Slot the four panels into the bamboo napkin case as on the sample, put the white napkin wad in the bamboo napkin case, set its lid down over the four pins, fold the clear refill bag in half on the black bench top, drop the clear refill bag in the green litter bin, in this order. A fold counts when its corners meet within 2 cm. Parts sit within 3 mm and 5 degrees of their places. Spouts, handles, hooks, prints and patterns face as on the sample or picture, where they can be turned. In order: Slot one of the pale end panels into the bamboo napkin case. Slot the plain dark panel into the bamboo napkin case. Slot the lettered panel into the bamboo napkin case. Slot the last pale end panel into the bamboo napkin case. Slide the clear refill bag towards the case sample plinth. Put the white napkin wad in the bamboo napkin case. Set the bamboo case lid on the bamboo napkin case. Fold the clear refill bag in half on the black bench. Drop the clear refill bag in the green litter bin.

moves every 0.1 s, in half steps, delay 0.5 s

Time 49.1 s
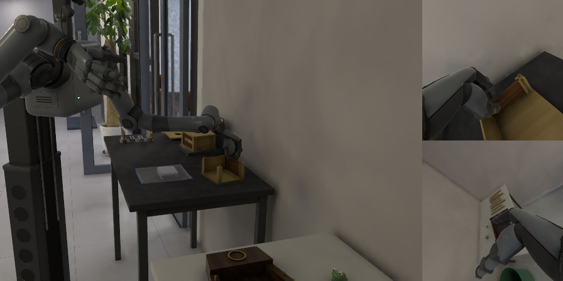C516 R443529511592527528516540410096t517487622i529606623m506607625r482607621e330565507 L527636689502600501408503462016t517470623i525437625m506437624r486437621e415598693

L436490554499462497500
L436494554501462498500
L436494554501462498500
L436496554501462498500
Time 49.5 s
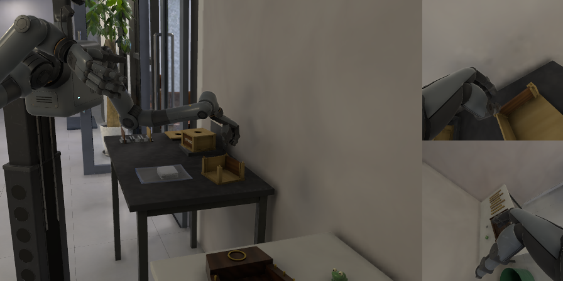C516 R443529511592527528516540410096t517487622i529606623m506607625r482607621e330565507 L521622694503600500413503450018t517470623i525436625m506435624r486435621e412599696

L437496552501462498500
L437496552501462498500
L436496554501462496500e462504499
L436496554501462496500
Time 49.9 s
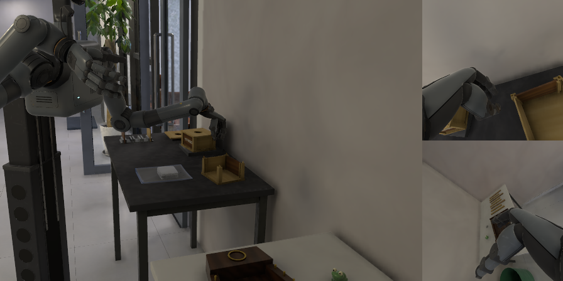C516 R443529511592527528516540410096t517487622i529606623m506607625r482607621e330565507 L509620704505600501428505431019t517471623i525435625m506435624r486435621e404601695

L436496556501462498500
L436498554501462498500
L437498552501462498500
L437498552501462498500
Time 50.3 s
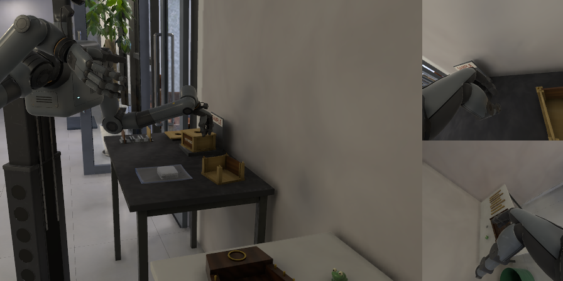C516 R443529511592527528516540410096t517487622i529606623m506607625r482607621e330565507 L495619716507600503451506413019t517471623i525435625m506435624r486435621e395603694

L437498552501462498500e476500496
L436500554501462498500e477500498
L436500554501462496500e482500496
L436500554503462497500e485500495
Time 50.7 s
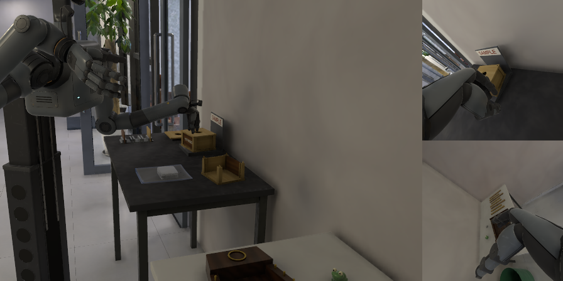C516 R443529511592527528516540410096t517487622i529606623m506607625r482607621e330565507 L479618729509599506481507402019t517471623i525435625m506435624r486435621e386604692

L439498553503462499500e489500496
L437500552503462499500e492500497
L436502554503462499500e492500497
L438502554501462498500e496500501
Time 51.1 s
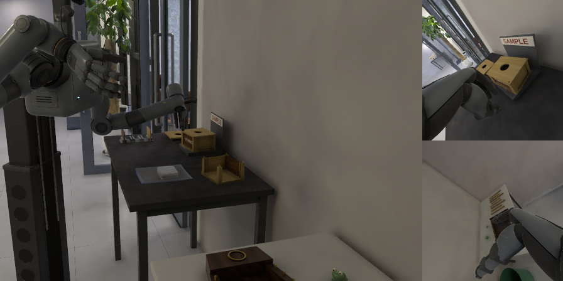C516 R443529511592527528516540410096t517487622i529606623m506607625r482607621e330565507 L465618741510599508510507401019t517471623i525435625m506435624r486435621e381605691

L439502553501462496500e499498504
L439502553503462497500
L436502554503462499500
L437504552503462499500
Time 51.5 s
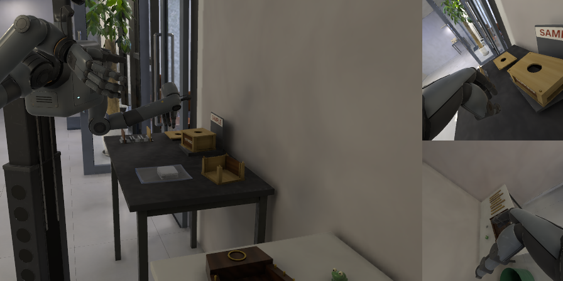C516 R443529511592527528516540410096t517487622i529606623m506607625r482607621e330565507 L451617752509599513538508408019t517471623i525435625m506435624r486435621e379604690

L439504553503462499500
L438504554503462499500
L436504554503462499500e505494521
L437506552504462499500e504494525
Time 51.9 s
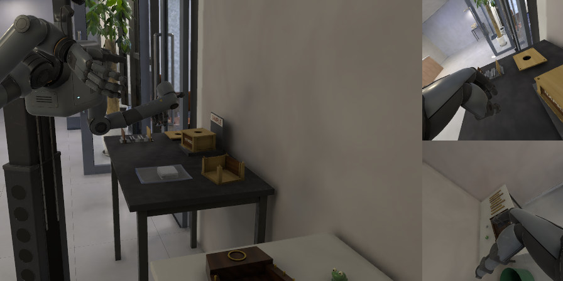C516 R443528511592527528516540410096t517487622i529606623m506607625r482607621e330565507 L439618763508598516560508420019t517471623i525435625m506435624r486435621e378604690

L439504553504464499500e508492526
L439504553503464499500e511490527
L438506554503462497500e513488530
L436508554504462499500
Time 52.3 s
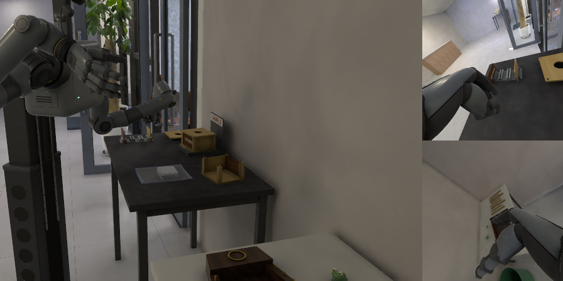C516 R443529511592527528516540410096t517487622i529606623m506607625r482607621e330565507 L425619774504598519581508441019t517471623i525435625m506435624r486435621e380604692

L439508553504462499500
L439508553503462499500
L439508553503462499500
L438508554504462499500
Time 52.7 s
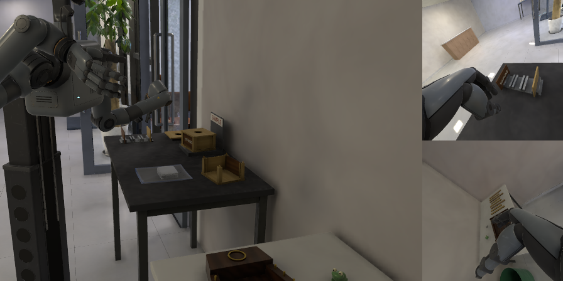C516 R443528511592527528516540410096t517487622i529606623m506607625r482607621e330565507 L411620786500598521594507466019t517471623i525435625m506435624r486435621e382602698

L438508554504464499500
L439508553504464499500
L445522546504466499500
L458544536504474501500
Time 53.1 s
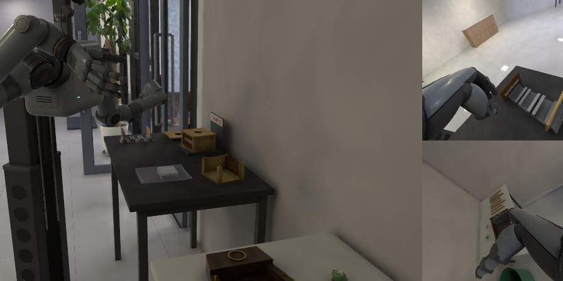C516 R443529511592527528516540410096t517487622i529606623m506607625r482607621e330565507 L397622798495597522600506495019t517471623i525435625m506435624r486435621e386599706

L473552522502484501500
L490544509
L499528502
L501510498502500501500
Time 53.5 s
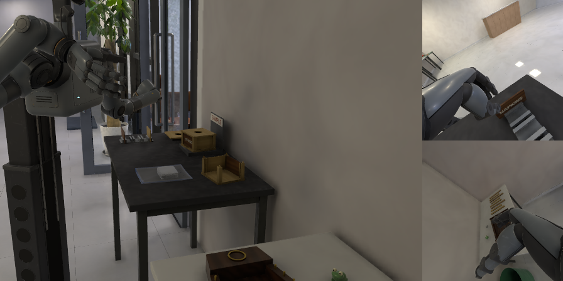C516 R443528511592527528516540410096t517487622i529606623m506607625r482607621e330565507 L383624809489597523597505523019t517471623i525435625m506435624r486435621e389592717

hold
hold
L497500501
L497506503
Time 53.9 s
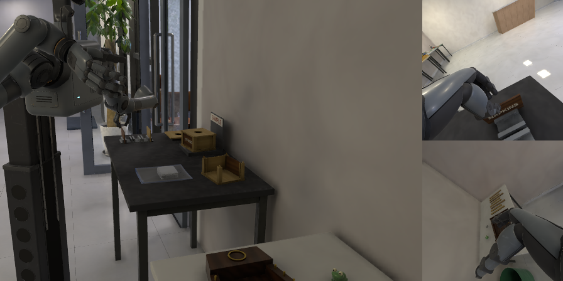C516 R443528511592527528516540410096t517487622i529606623m506607625r482607621e330565507 L378635814487597522594505533019t517471623i525435625m506435624r486435621e392586723

L494514506
L494524506
L497534503
L500536500
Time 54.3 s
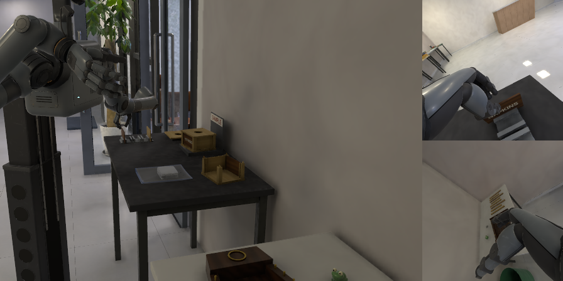C516 R443529511592527528516540410096t517487622i529606623m506607625r482607621e330565507 L378635814487596523594505533019t517471623i525435625m506435624r486435621e392586723

L500530500
L500518500
L500508500
hold
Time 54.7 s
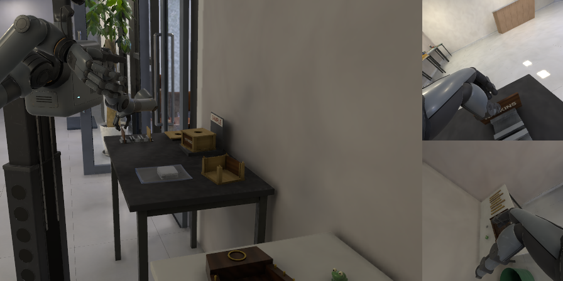C516 R443528511592527528516540410096t517487622i529606623m506607625r482607621e330565507 L377640815487596523594505533019t517471623i525435625m506435624r486435621e393585724

hold
Lt500495500i499505500m500505500r500505500
hold
Li499506500r500505500
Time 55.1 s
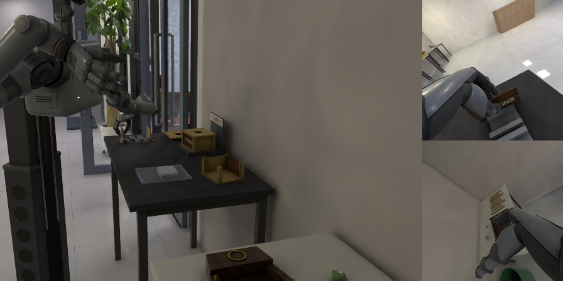C516 R443529511592527528516540410096t517487622i529606623m506607625r482607621e330565507 L377644815487596523594505533019t517471623i525435625m506435624r486435621e394584725

Lt500496500i499506500m500505500r500506500
Lt500496500i499506500m500505500r500505500
Lt500496500i499506499m500505500r500506500
Lt500501500i500505499m500505500r500506500
Lt500499500i500502500m500502500
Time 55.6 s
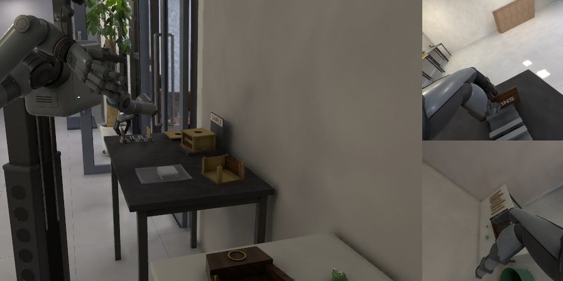C516 R443529511592527528516540410096t517487622i529606623m506607625r482607621e330565507 L377644815487596523594505533013t517468623i525439625m506439624r486438621e394584725

Lt501487496i499507498m500502499r500505500
Lt503474490i499512495m500504497r500504498
Lt505467484i499517491m500507495r500506497
Lt505469485m500507496r501507497
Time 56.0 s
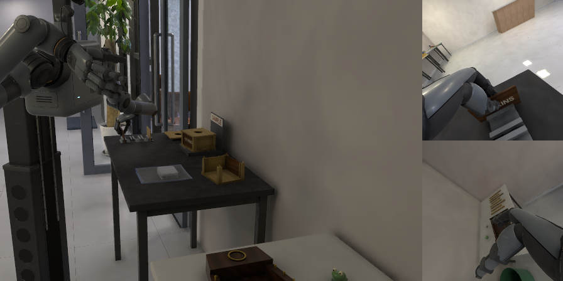C516 R443529511592527528516540410096t517487622i529606623m506607625r482607621e330565507 L377644815487596523594505533003t517465624i524445625m506444625r487444621e394584725

Lt505469485i498518491m500508496r500506497
hold
L498500499500500500500r501507497
Lr500506497
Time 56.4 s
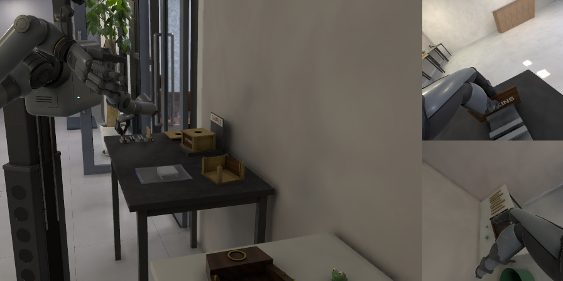C516 R443529511592527528516540410096t517487622i529606623m506607625r482607621e330565507 L377644815487596523594505533000t516463624i524447625m506446624r487448622e394584725

hold
L500494500
L500484500
L500464500
L500444500
L500430500
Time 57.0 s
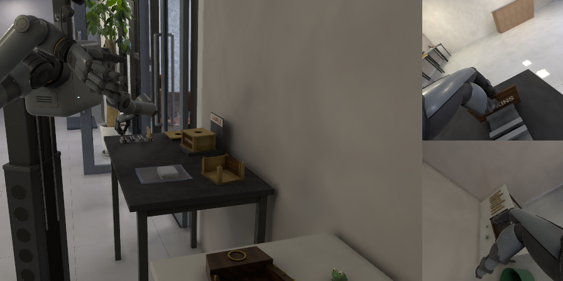C516 R443529511592527528516540410096t517487622i529606623m506607625r482607621e330565507 L377644815487597523595505532000t516462623i524447624m506447624r487448622e394584725

L500426500
L500438500
L502458501
L502478501
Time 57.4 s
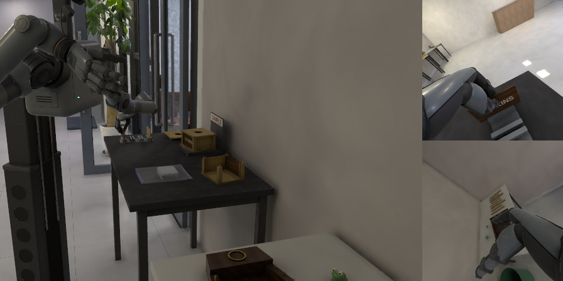C516 R443528511592527528516540410096t517487622i529606623m506607625r482607621e330565507 L377639815487596523595505532000t517462623i524446625m506447624r487448621e392585724

L500492500
hold
hold
L521496495499508502500
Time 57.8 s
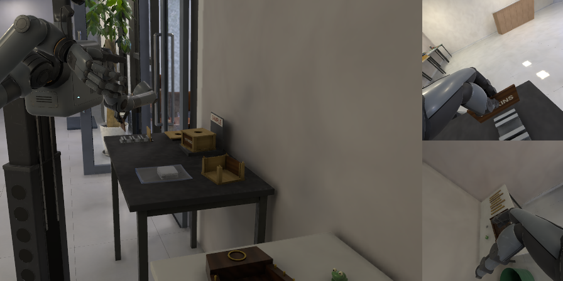C516 R443529511592527528516540410096t517487622i529606623m506607625r482607621e330565507 L377625815487596523594505532000t517462623i524446625m506447623r487448621e390585724

L542492489501516503500e499516485
L549490488501518503500
L552490486501520503500
L564488482503524503500i498520491m500507497
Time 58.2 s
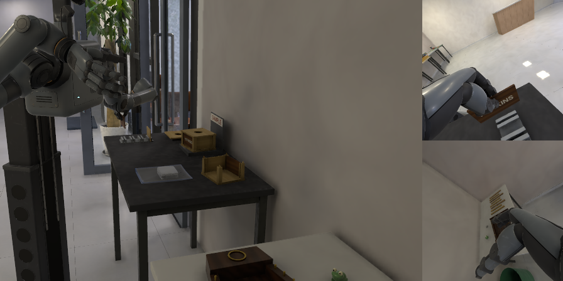C516 R443529511592527528516540410096t517487622i529606623m506607625r482607621e330565507 L377623815487596523594505533000t517462623i524446625m506447623r487448621e390585724

L576486478502530505500
L581484474502534505500
L585484471502536505500
L586486467504536506500
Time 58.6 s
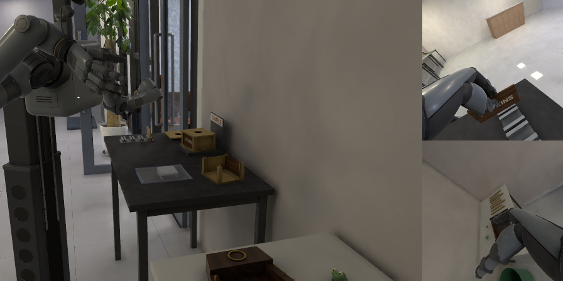C516 R443529511592527528516540410096t517487622i529606623m506607625r482607621e330565507 L387621812488596525598507520000t517462623i524446625m506447623r487448621e391589720

L582488466505536504500e496516475
L580488465503536503500e493514478
L577488464502536505500
L575490461505536504500
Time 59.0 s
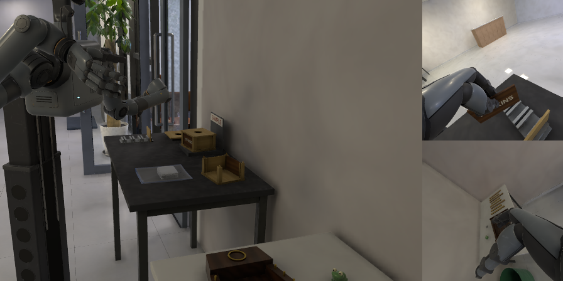C516 R443529511592527528515540410096t517487622i529606623m506607625r482607621e330565507 L405618807491595530599511496000t517462623i524447625m506447624r487448621e393593714

L574490458505536504500
L573492456505536504500
L570492457505536504500
L565494455503536503500e485508488
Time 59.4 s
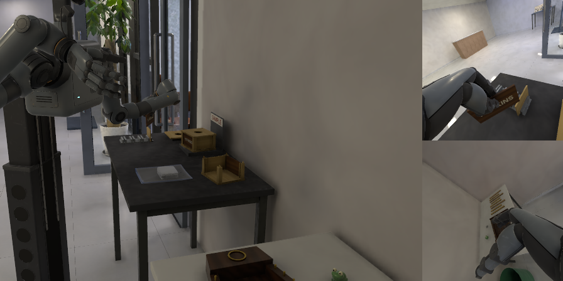C516 R443529511592527528516540410096t517487622i529606623m506607625r482607621e330565507 L421615800495594534595515473000t517462623i524447625m506447624r487449621e392596710

L564492453505536504500e482506490
L562494450505536504500e486506486
L560496449506536502500e486506486
L559498447506536502500e482506490
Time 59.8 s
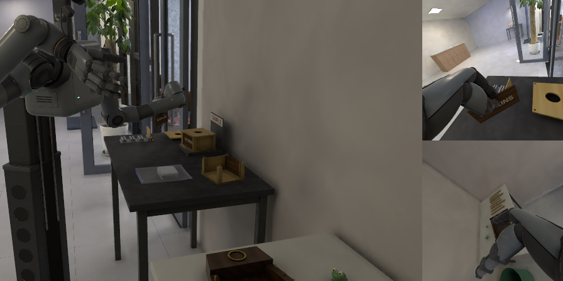C516 R443529511592527528515540410096t517487622i529606623m506607625r482607621e330565507 L439613790503592539582520446000t517462623i524447625m506447624r487449621e391599704

L555498445506536502500
L552498442506536502500
L552498442506536502500
L549500441506536502500
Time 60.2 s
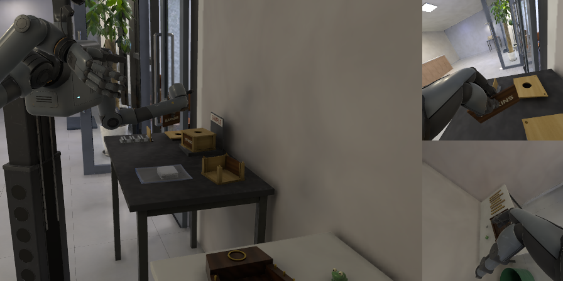C516 R443528511592527528516540410096t517487622i529606623m506607625r482607621e330565507 L452612781509591540566525429000t517462623i524447625m506447624r487449621e389600702

L547502438506536502500
L544502435506536502500e478498501
L542502434506536502500e477496505
L539504433506536502500
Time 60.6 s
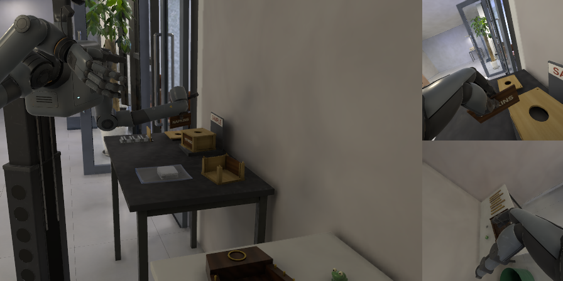C516 R443529511592527528516540410096t517487622i529606623m506607625r482607621e330565507 L466611767520589541541530414000t517462623i524447625m506447624r487449621e384602699

L537504432506538502500
L536506430504538499500
L534506429504536499500
L532508427506536500500e483494511
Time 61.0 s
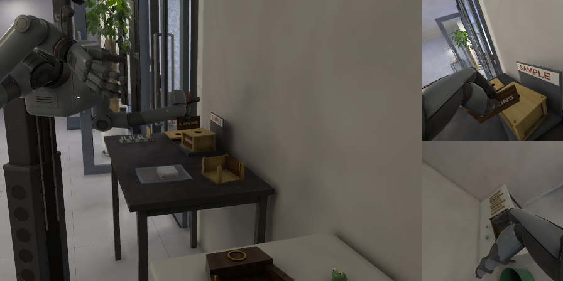C516 R443529511592527528516540410096t517487622i529606623m506607625r482607621e330565507 L476612753529588538516535408000t517462623i524447625m506447624r487449621e380602699

L531508426506536500500e485492514
L527510423506536500500e483492511
L526510422506536500500e486494510
L522510421506536500500e488494511
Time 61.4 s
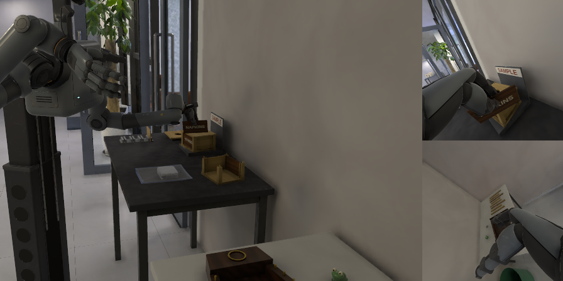C516 R443529511592527528516540410096t517487622i529606623m506607625r482607621e330565507 L484613737538587533490539409000t517462623i524447625m506447624r487449621e376601699

L521512418504538499500e490494511
L519512416505538498500e493494513
L517512415507536498500e498494512
L514514412506536500500e500494511
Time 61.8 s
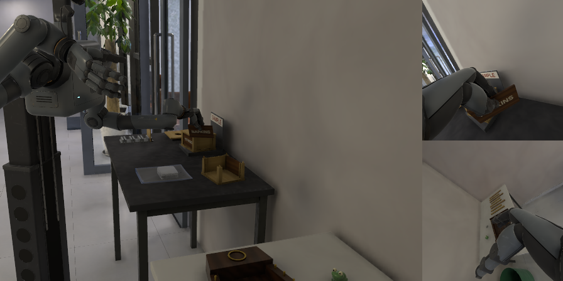C516 R443528511592527528516540410096t517487622i529606623m506607625r482607621e330565507 L490615722545585527468544416000t517462623i524447625m506447624r487449621e373600701

L513516411504536499500t505470486m500506497r500504498e505494510
L512516413505536498500e505496510
L510514419505534498500e507498509
L505512432504526499500e508498507
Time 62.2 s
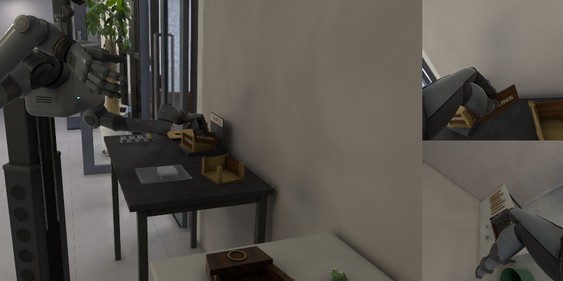C516 R443528511592527528516540410096t517487622i529606623m506607625r482607621e330565507 L496617701552584517445548432000t517462623i524447625m506447624r487449621e372599704

L502510446503520499500e509500505
L502510452503520499500
L503510456503518499500
L500504475501510498500
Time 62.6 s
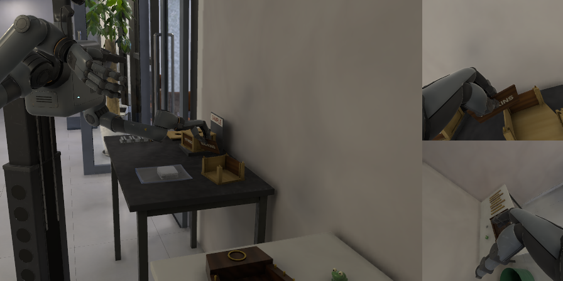C516 R443529511592527528516540410096t517487622i529606623m506607625r482607621e330565507 L498620684555583508431551449000t517462623i524447625m506447624r487449621e373598705

L499502491
L500500500
hold
hold
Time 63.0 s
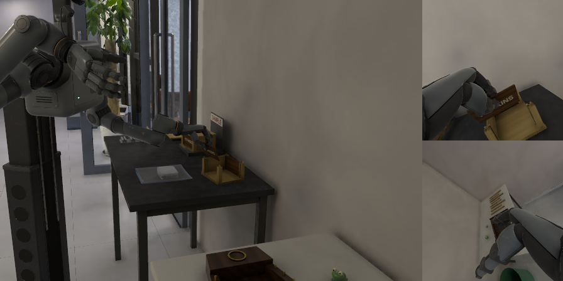C516 R443529511592527528516540410096t517487622i529606623m506607625r482607621e330565507 L499623671557582501424553463000t517462623i524447625m506447624r487449621e375598706

hold
L501506498
L501514496501502498500i498521490
L501516498
L500514500
L500510500
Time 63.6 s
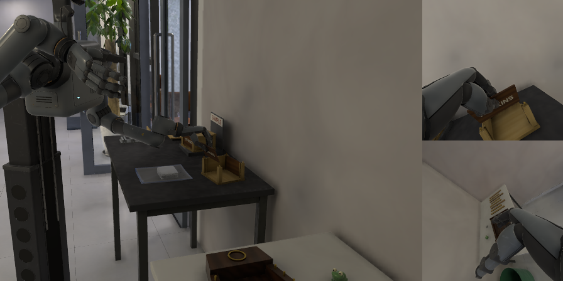C516 R443529511592527528516540410096t517487622i529606623m506607625r482607621e330565507 L499623670557582500423553464000t517462623i524447625m506447624r487449621e375598706

L500506500
L499504504
L496502505
L496502501
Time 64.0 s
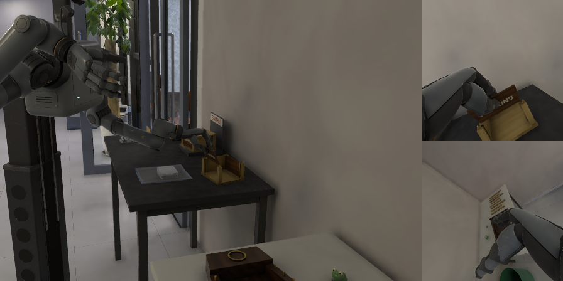C516 R443529511592527528516540410096t517487622i529606623m506607625r482607621e330565507 L499626669558582500424554465000t517462623i524447625m506447624r487449621e375598705

L495500496
L501498498497500509500
L508498503491500518500
L514498507488500523500
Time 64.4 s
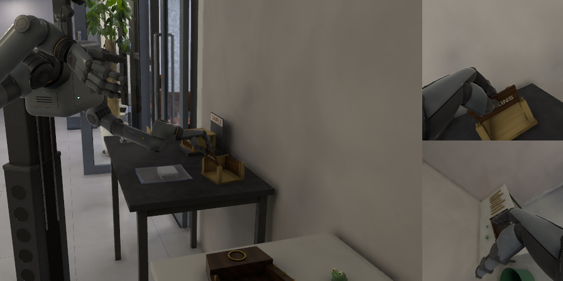C516 R443529511592527528516540410096t517487622i529606623m506607625r482607621e330565507 L499627669558582500424554465000t517462623i524447625m506447624r487449621e375598705

L518500510486500527500
L518500509486500529500e544492520
L516502508486500529500e546490521
L516504510486500527500m500505498
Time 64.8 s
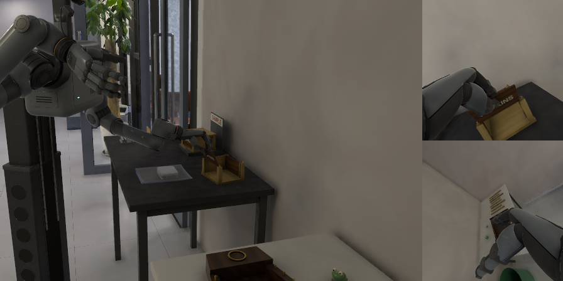C516 R443529511592527528516540410096t517487622i529606623m506607625r482607621e330565507 L499627669553585497420548463000t517462623i524447625m506447624r487449621e376598706

L514508509487500525500
hold
L504500501498500506500
hold
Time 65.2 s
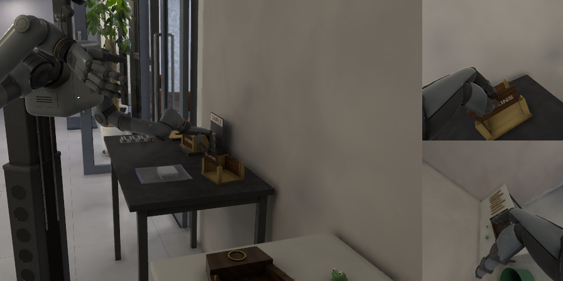C516 R443528511592527528516540410096t517487622i529606623m506607625r482607621e330565507 L502628671537592488413529459000t517462623i524447625m506447624r487449621e382597708

hold
L498510499
L500522500
L500534500499498502500
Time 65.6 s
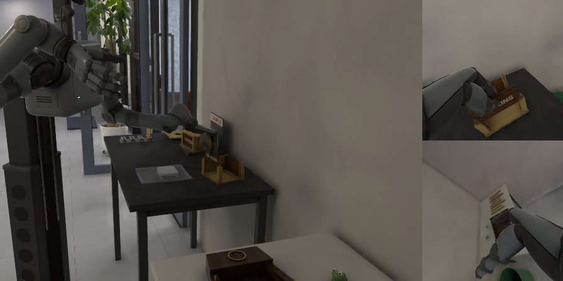C516 R443529511592527528516540410096t517487622i529606623m506607625r482607621e330565507 L504629672524595481410514458000t517462623i524447625m506447624r487449621e389596711

L502544501
L502546501497500501500
L502540501497500503500
L499528502
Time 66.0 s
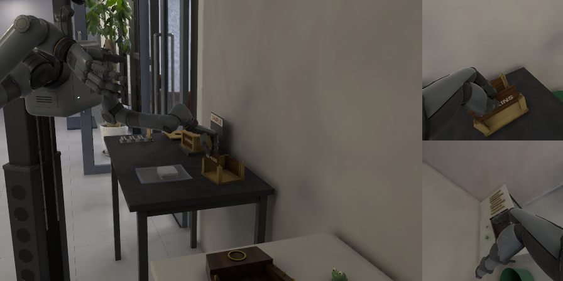C516 R443529511592527528516540410096t517487622i529606623m506607625r482607621e330565507 L504631672523596481410514458000t517462623i524447625m506447624r487449621e390596710

L500518500
hold
hold
hold
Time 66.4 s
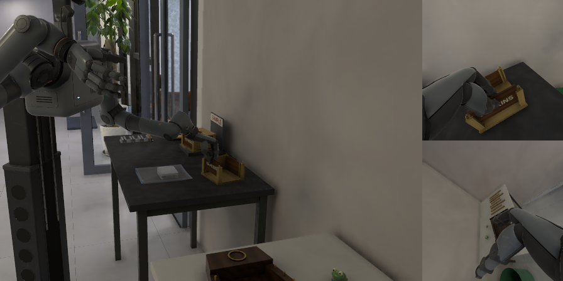C516 R443529511592527528516540410096t517487622i529606623m506607625r482607621e330565507 L504640672522596480410512457000t517462623i524447625m506447624r487449621e389598708

Lt503481493i499513494m500503499r500502499
Lt500497499i500502499m500501500r500501500
Lt500501500i500499500m500499500r500499500
Lt500501500i500498500m500498500r500498500
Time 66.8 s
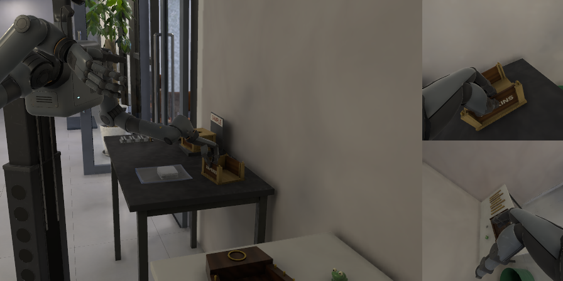C516 R443529511592527528516540410096t517487622i529606623m506607625r482607621e330565507 L504643672521596480410511457000t517462623i524447625m506447624r487449621e389598707

Lt500501500i500498500m500497500r500497500
Lt500502500i500498500m500497500r500497500
Lt500507500i501491500m500493500r499492500
Lt500506500i501492500m500493500r499492500
Lt500503500i501495500r499493500
